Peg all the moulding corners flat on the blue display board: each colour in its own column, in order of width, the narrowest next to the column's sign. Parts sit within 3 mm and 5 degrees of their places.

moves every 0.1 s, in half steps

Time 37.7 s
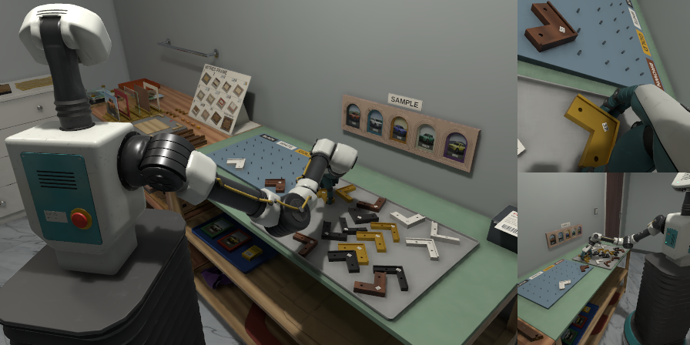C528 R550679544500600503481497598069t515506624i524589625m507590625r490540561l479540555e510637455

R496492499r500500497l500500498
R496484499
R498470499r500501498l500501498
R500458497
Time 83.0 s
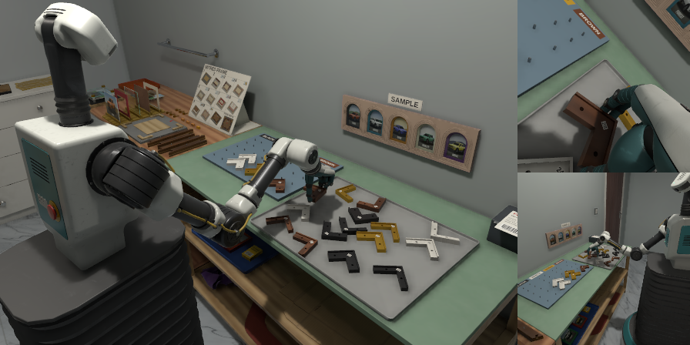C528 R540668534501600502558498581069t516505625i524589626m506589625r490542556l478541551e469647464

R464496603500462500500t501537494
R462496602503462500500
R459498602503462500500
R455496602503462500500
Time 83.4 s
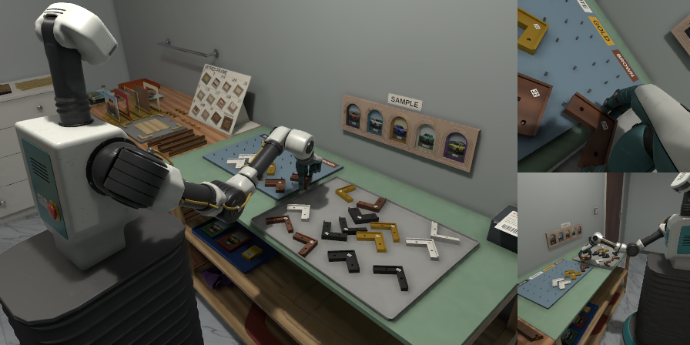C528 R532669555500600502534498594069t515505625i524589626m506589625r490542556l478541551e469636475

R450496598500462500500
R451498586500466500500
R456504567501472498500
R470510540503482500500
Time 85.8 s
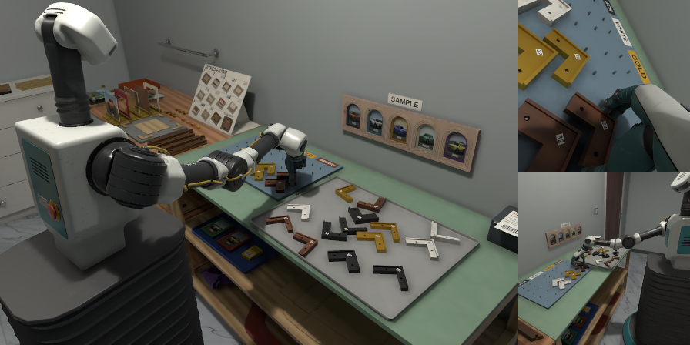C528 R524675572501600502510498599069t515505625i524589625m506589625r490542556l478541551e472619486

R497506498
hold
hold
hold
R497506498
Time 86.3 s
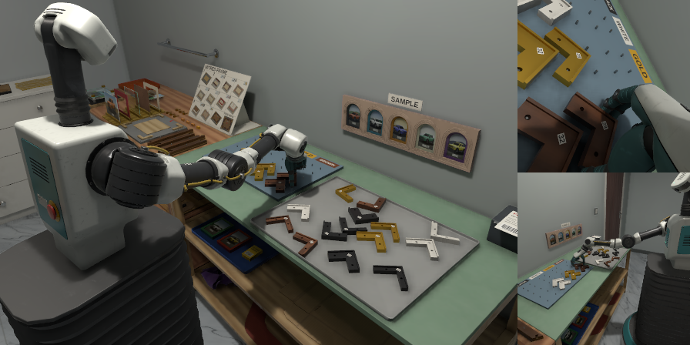C528 R524676572501600502510498599069t515505625i524589625m506589625r490542556l478541551e472618486

R497510498
R497514498
R497514498
hold
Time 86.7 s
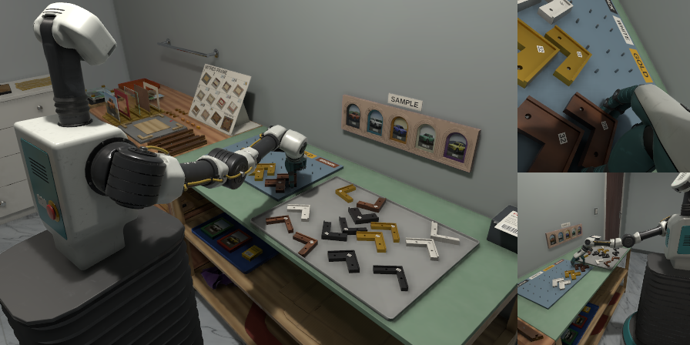C528 R524677572502600502510498599069t515505625i524589625m506589625r490542556l478541551e473617486

hold
R498506496t502528497i500487500m499486498
R498500496t500510500i500496500m500495500
Rt500499500i500501500m500501500
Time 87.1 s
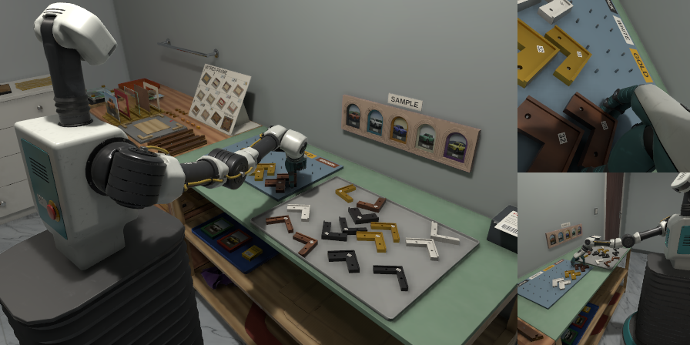C528 R524677572501600502510498599070t516504624i524590625m506590625r490542556l478541551e473618486

Rt500497500i500503500m500503500
R495498496t500496500i500505500m500505500
R495494496t499492500i499507500m500507500r500500503l500499501
R497482498i500503500m500504500r500499504l501498505
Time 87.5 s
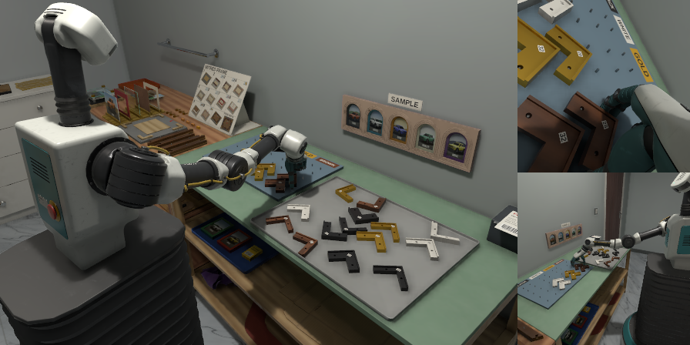C528 R524677571501600502510498599084t515497625i524597625m506596625r490542558l478541552e472619486

R497466500m500501500r500500505l500499504
R496454499t500501500i500499500r500500504l500499503
R494454498r500500503l500500502
R497468498t500502500
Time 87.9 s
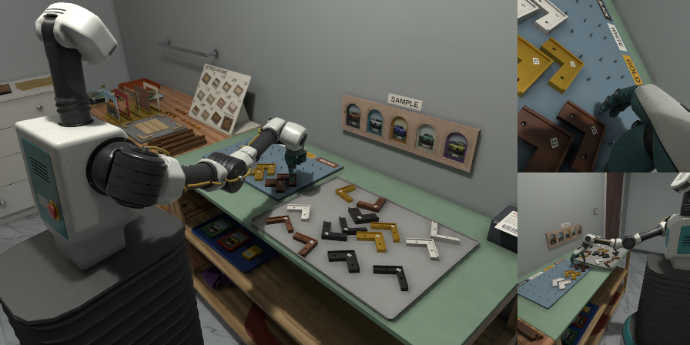C528 R524669572501600502510497599084t515497624i524596625m506596625r490542563l478540556e471620486

Rr500500502l501500502
hold
Rl500500502
Rr500499501
R506496489
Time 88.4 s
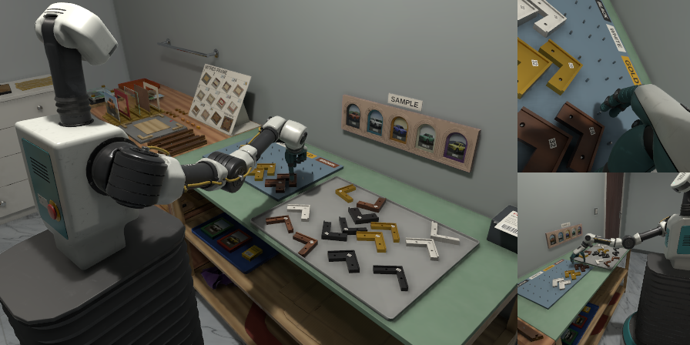C528 R524668571501600502510498599083t515497624i524596625m506596625r490542565l478539559e471620486

R522496471r500499501
R546496447r500499501
R564496426
R571496414500498500500
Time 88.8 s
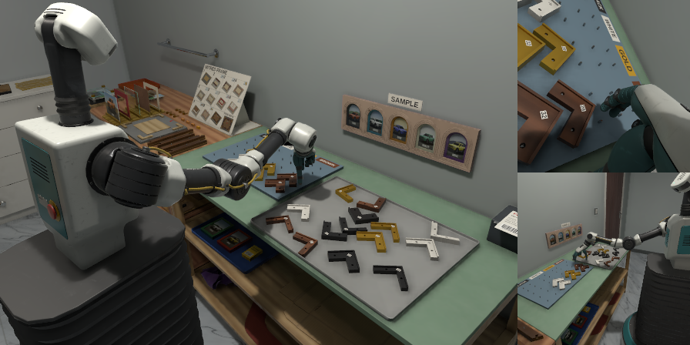C528 R532668562501600502510498599083t515497624i524596625m506596625r490540566l478540559e476624481

R573496405
R569496404
R564496403
R563496402
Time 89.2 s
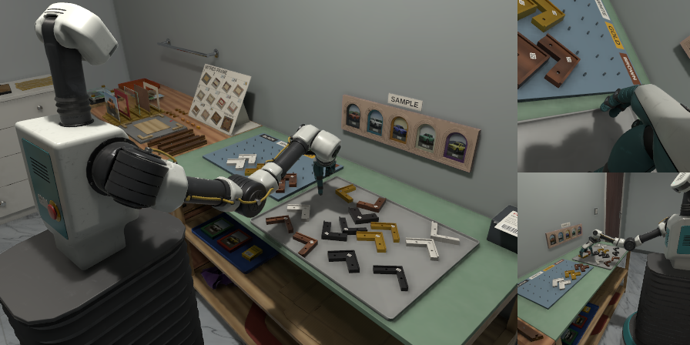C528 R547668543502600502509497600083t515497624i524596625m506596625r490540566l478540559e484630469

R561496401
R561496398
R556496397
R553496395
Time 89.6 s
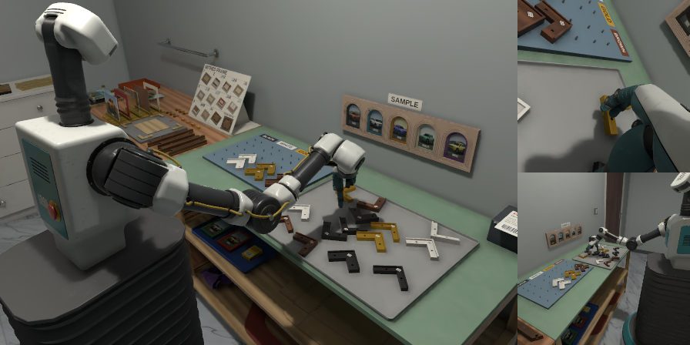C528 R560668522501600502509498600083t515497624i524596625m506596625r490540566l478540559e493634455

R550496395500502503500
R546496394
R546496391500502500500
R542496389500502500500
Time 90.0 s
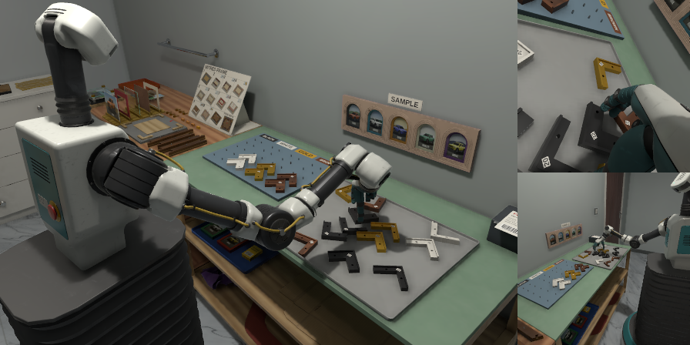C528 R570668500501600503510497599083t515497624i524596625m506596625r490540566l478540559e500634439

R538496391500502500500
R534500400500504500500
R525506418
R514510445
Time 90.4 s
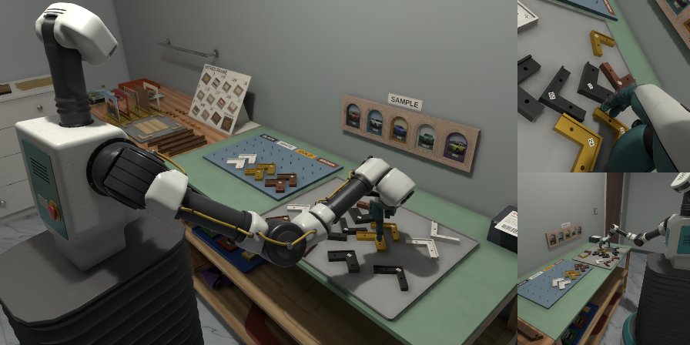C528 R578669480501600503512497599083t515497624i524596625m506596625r490540566l478540559e504632424

R505508476
R498506496
hold
hold
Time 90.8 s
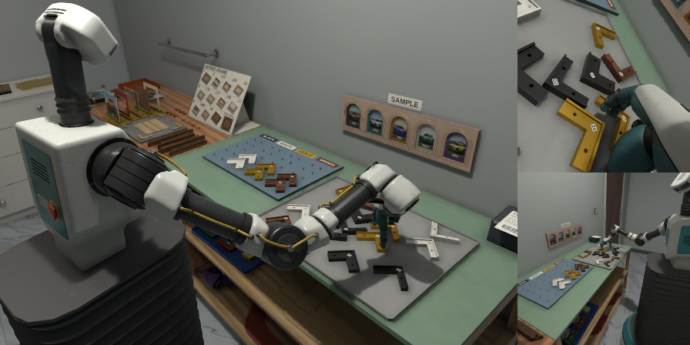C528 R579671477500600503512497599083t515497624i524596625m506596625r490540566l478540559e505632422

hold
hold
R498506503
R497518508
R497522508
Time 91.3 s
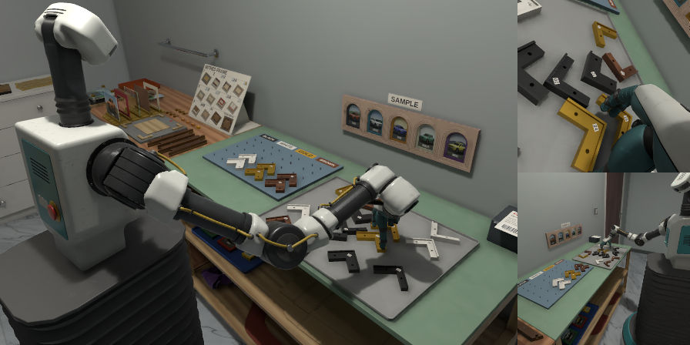C528 R579673477500600503513497599083t515497624i524596625m506596625r490540566l478540559e504633423

R498520503
R498518499
R497516498t500505500i500495500m500495500
R496510499
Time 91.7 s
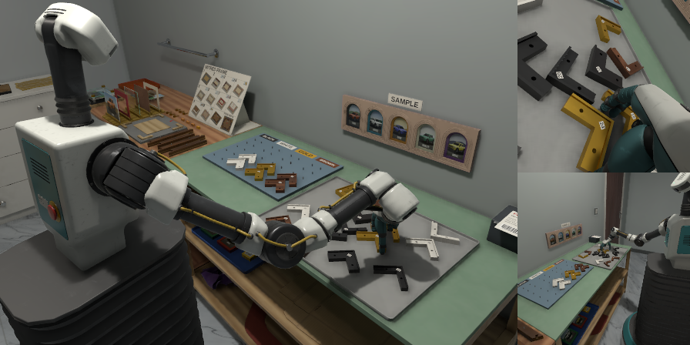C528 R579678478500600503513497599081t515499625i524594625m506595625r490540566l478540559e504633424

R496504499t500504500i500495500m500495500
Rt500504500i500495500m500495500
Rt500504500i500495500m500495500
R497496500t500501500i500499500m500499500
Rt501515500i500495500m500495499r500500499l501500499
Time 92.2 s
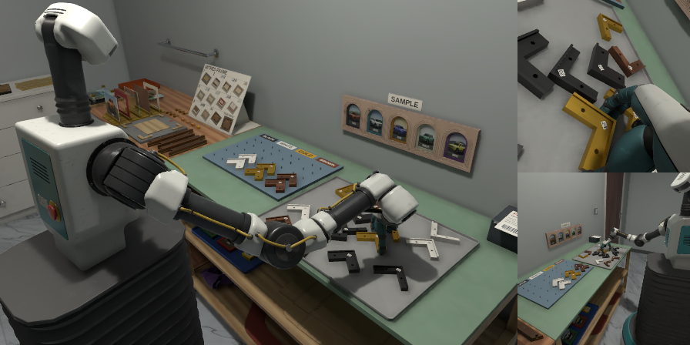C528 R579679478500600503513497599072t515502624i524589625m506589625r490540566l478540559e504633424

Rt501529498i499488500m500488498r500500497l501500497
Rt502537495i499483499m500483497
Ri499482500r500500497l501500498
Rt502537495i499480499m499481497r500500497l500500498
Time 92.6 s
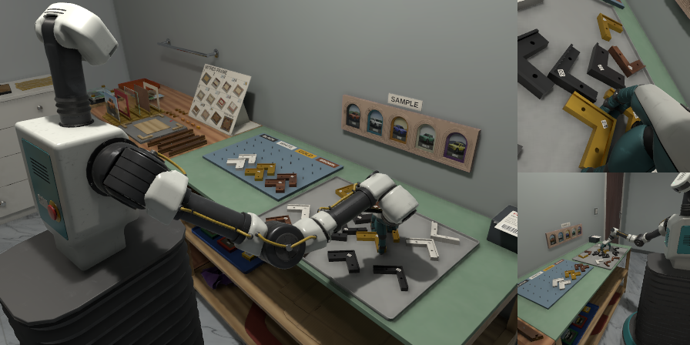C528 R579679478500600503513497599069t515505624i524589625m507589625r490540562l479540556e504633424

Rr500500497l500500498
Rr500500497l500500498
R496494499
R496484499t503537494r500501497l500501498
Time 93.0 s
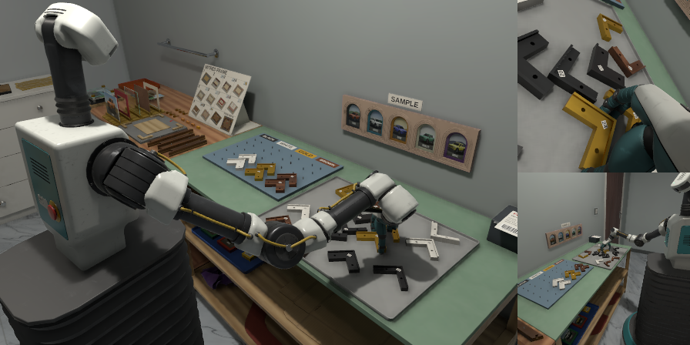C528 R578678478500600503513497599069t515504625i524588625m506589625r490540559l479540554e504633424

R498470499
R498448499
R497436500r499501499l500501499
R496452499
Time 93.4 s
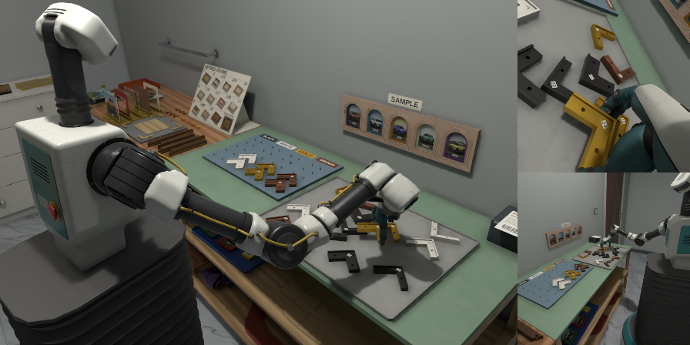C528 R579669478501600503513497599069t515505624i524588625m506589625r490541557l478541552e505632423

hold
Rr500501499l500500499
R497496500
hold
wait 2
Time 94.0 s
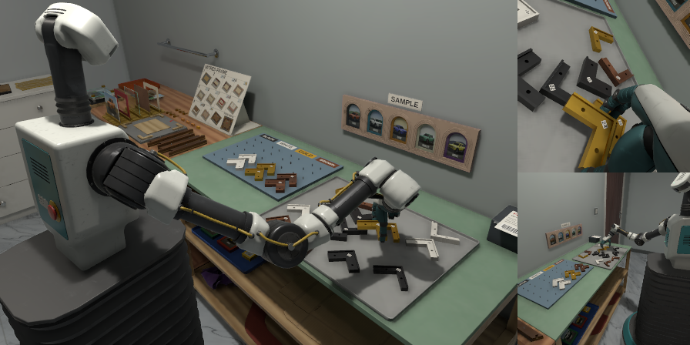C528 R579668478500600503513497599069t515505624i524588625m506589625r490542556l478541551e505632423

R497496500
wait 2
B502502503
B509507511
B518515523
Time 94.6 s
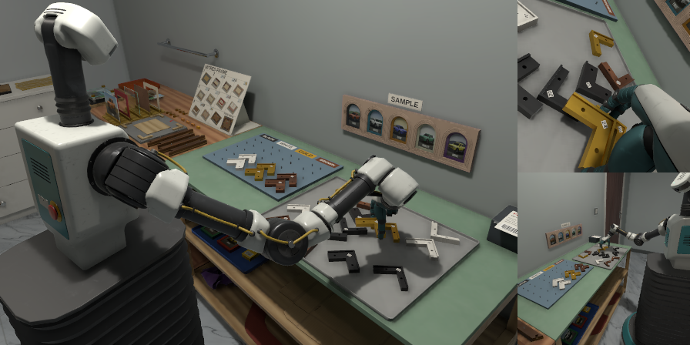C528 R578668483500600503511497599069t515505624i524588625m506589625r490542556l478541551e505632426

B527523536
R497498510 B535529546
B540534552
B542537555
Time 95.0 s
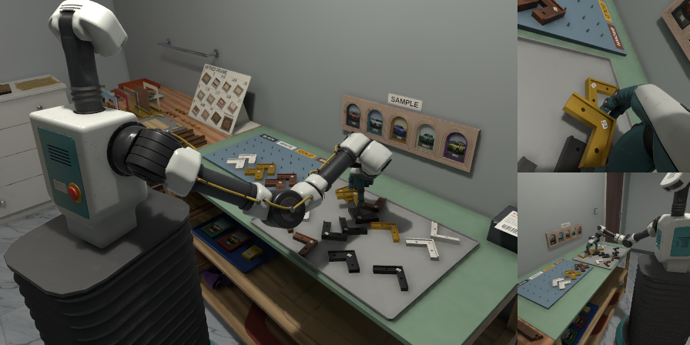C528 R571668528500600503497497600069t515505624i524588625m506589625r490542556l478541551e507632457

B542537556
B539534553
B534529545
B528524537
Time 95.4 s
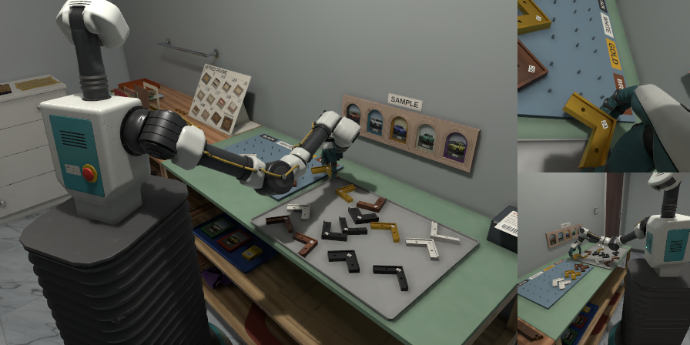C528 R557668573500600502483498598069t515505624i524588625m506589625r490542556l478541551e503632494

B519515525
B509507512
hold
hold
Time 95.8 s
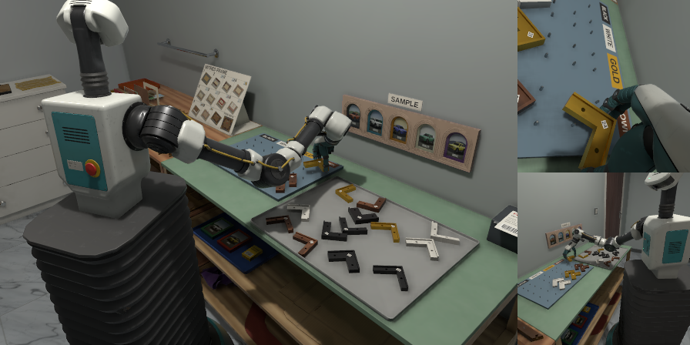C528 R553668582500600503480497598069t515505624i524588625m506589625r490542556l478541551e501632505

hold
hold
hold
hold
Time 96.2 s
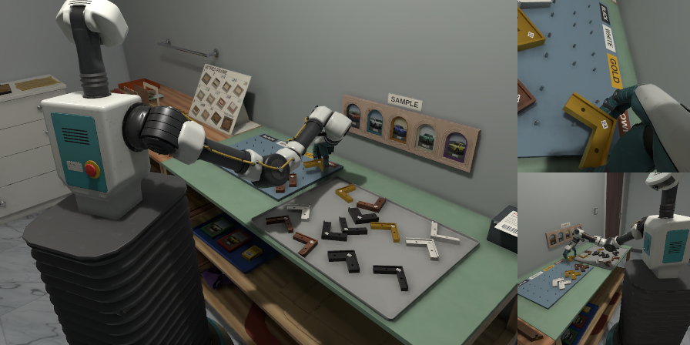C528 R553668582499600503480497598069t515505624i524588625m506589625r490542556l478541551e501632506

hold
hold
R480496513500504500500
R460496530500510500500
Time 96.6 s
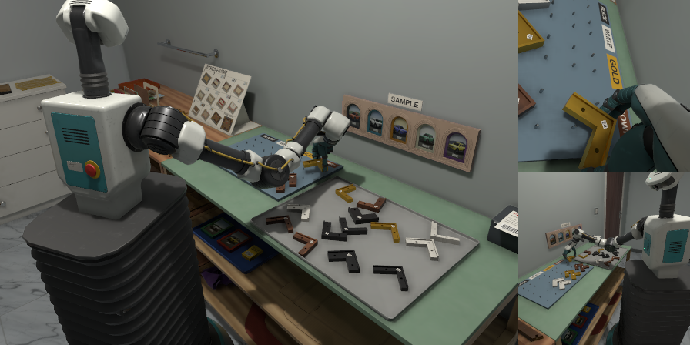C528 R551668584499600503481497598069t515505624i524588625m506589625r490542556l478541551e500632506

R435496546500514500500
R420496552500518500500
R409496553500522500500
R408496551500522500500
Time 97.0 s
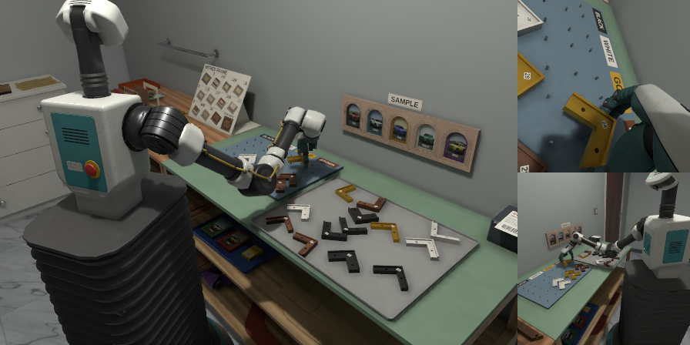C528 R535668594500600503495497600069t515505624i524588625m506589625r490542556l478541551e491641509

R408496548500522500500
R409498543500522500500
R420504535501520498500
R441508525501514498500
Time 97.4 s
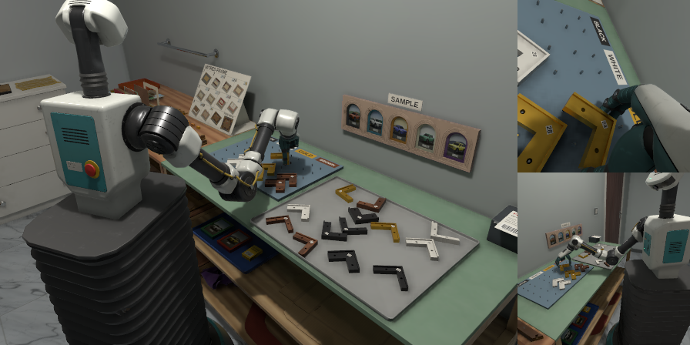C528 R518669602501600503510497599069t515505624i524588625m506589625r490542556l478541551e476649516

R466510514500508500500
R486506505
R498504499
hold
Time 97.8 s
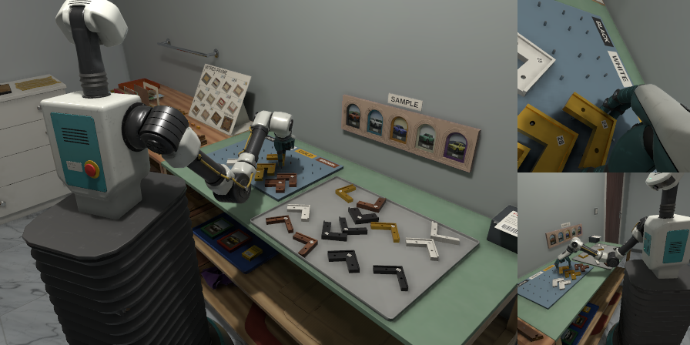C528 R516671604500600503512497599069t515505624i524588625m506589625r490542556l478541551e472651517

R498496499
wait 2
R497504500500500503500
R497512500499498504500
R500516500
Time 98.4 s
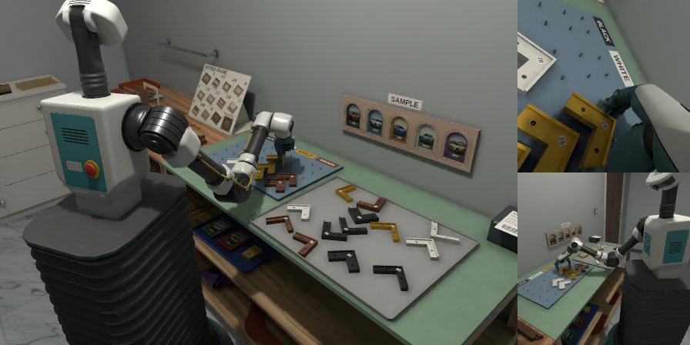C528 R515672604499600503511498599069t515505624i524588625m506589625r490542556l478541551e472651517

R497514500
R497514500
R496514499
hold
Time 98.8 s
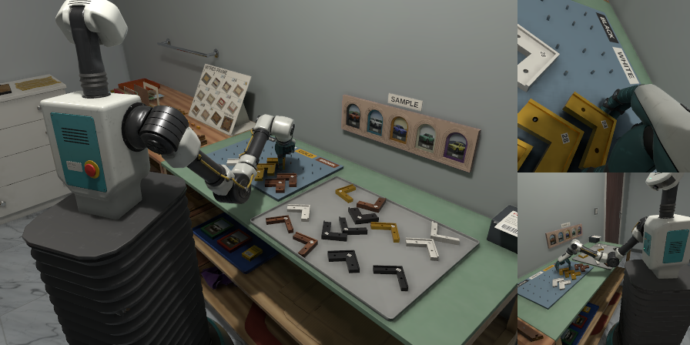C528 R516675604498600503511498599069t515505624i524588625m506589625r490542556l478541551e472651517

Ri498480498m500482497r500501500
R498500499
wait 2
R498504499
R498510499
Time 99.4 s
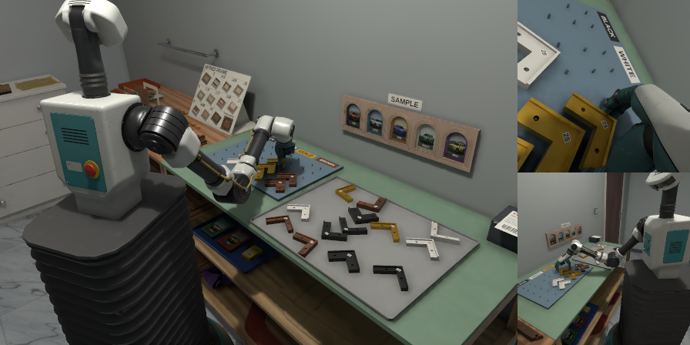C528 R516676604498600503511498599069t515504624i524588625m506588625r490543556l478541551e472651517

R497512498
R497512498
R497512498
hold
R497510498
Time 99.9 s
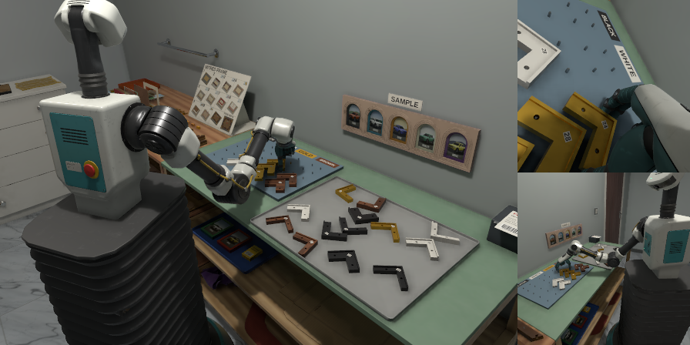C528 R516677604499600503511498599069t515504624i523588625m506588625r490543556l478541551e472651517

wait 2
R497506498t501520499i499491500m500491499
R497500498t500501500i500500501m500499500
Rt500498500i500502500m500502500
Rt500496500i500504500m500504500
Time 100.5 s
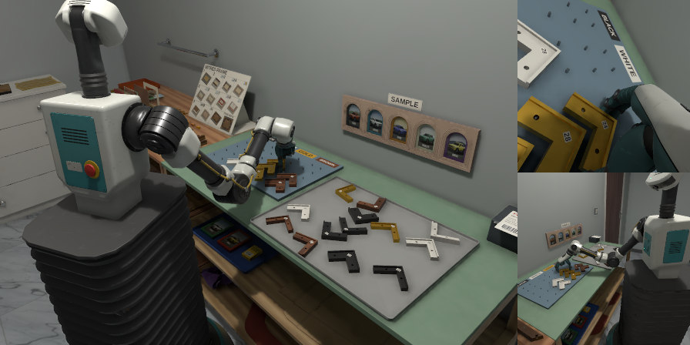C528 R516677604498600502511498599073t515502624i523590625m506590625r490543556l478541551e472651517

R497496498t500493500i500508499m500508500r500499502l500499501
R497492498i500506500m500506500r500500504l501497503
R497480498r500499503l501498505
R497468498t500501500r500497504
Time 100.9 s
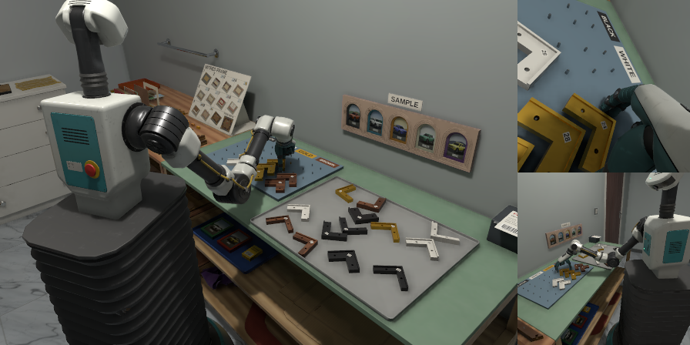C528 R516675604498600502511498599086t515495624i524596625m507596625r490542560l479539555e472651517

R498456499i500499500r500498504
R498454499t500502500r500498504l500500502
R498466499t500501500r500500502
Rr500500502l500500502
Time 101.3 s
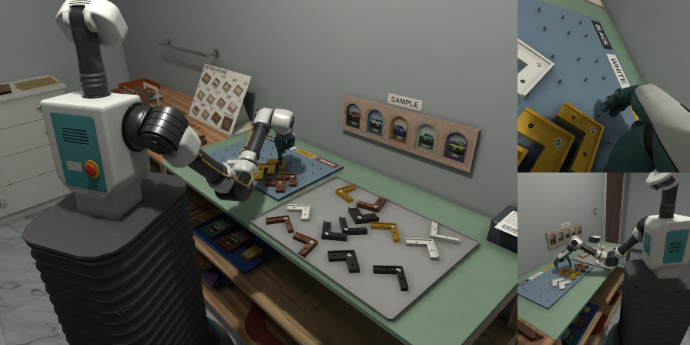C528 R516668604498600503511498599083t515497624i523595625m507596625r490540564l478539557e473649518

hold
Rr500500502l501500502
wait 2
R517496485500494500500
R539494469500488500500
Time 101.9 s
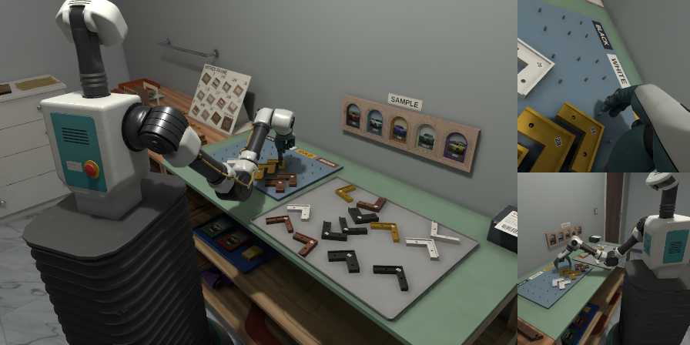C528 R517668603498600502509498600083t515497624i524595625m507596625r490540566l479539559e474649517

R565496449501482498500
R577496436501478498500
R584496426500476500500
R582494426500476500500
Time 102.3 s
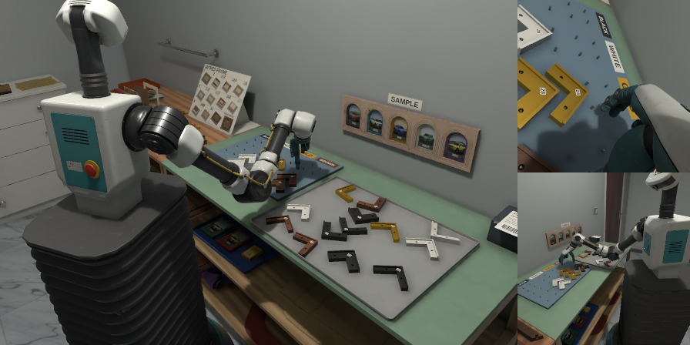C528 R532668591498600502495498600083t515497624i524595625m507596625r490540566l479539559e489644506

R578496424501478498500
R576496420501478498500
R572496416500478500500
R570494412500478500500
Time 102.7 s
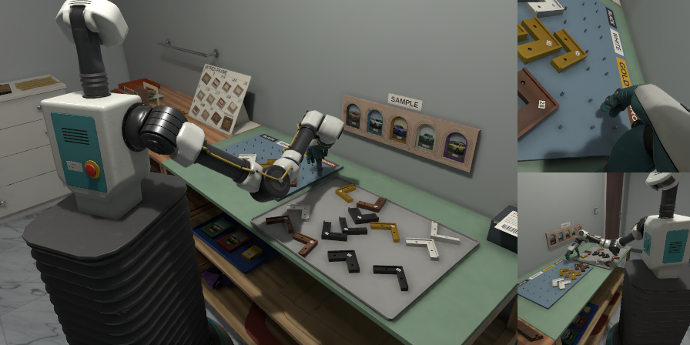C528 R548668575499600502479497598083t515497624i524595625m507596625r490540566l479539559e502635495

R565496412500480500500
R562496409501480498500
R556496407501480498500
R552496406500482500500
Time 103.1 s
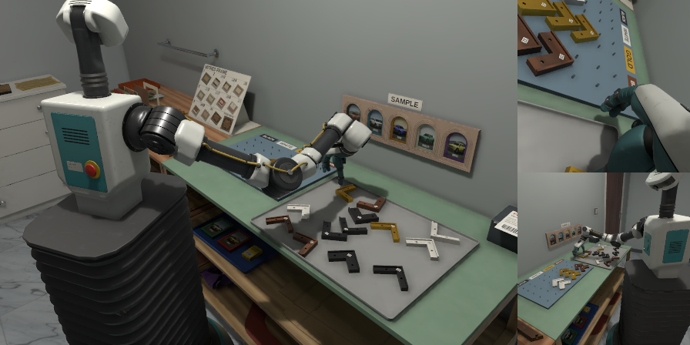C528 R561668557499600503465497594083t515497624i524595625m507596625r490540566l479539559e509626486

R541502418500486500500
R527508435498490499500
R512510464498494499500
R503508487
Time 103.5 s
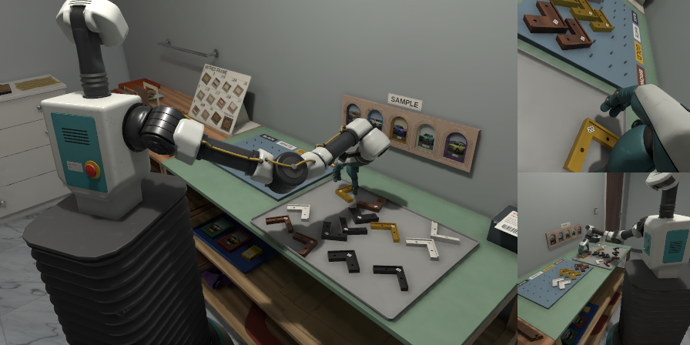C528 R568670543499600503458497591083t515497624i524595625m507596625r490540566l479539559e512621484

hold
hold
hold
R492506497
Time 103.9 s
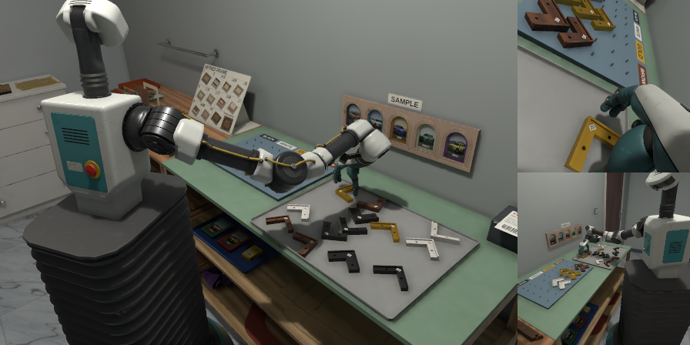C528 R568671544499600503458497591083t515497624i524595625m507596625r490540566l479539559e512622484

R490516497
R491522498501498498500
R494520501
R496518499
